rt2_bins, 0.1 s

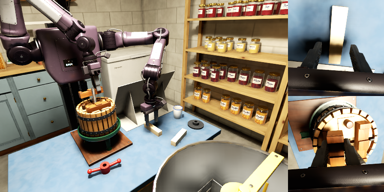R 286 30 287, 21 0 -98, 98 1 21, 27. L 405 265 59, 0 0 -100, 5 -100 0, 52. Base. Camera 1048 -224 584, -75 52 -41, 59 81 -5

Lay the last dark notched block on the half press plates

0 128 128 125 128 128 127 254 125 128 124 128 128 128 134 128 128 128
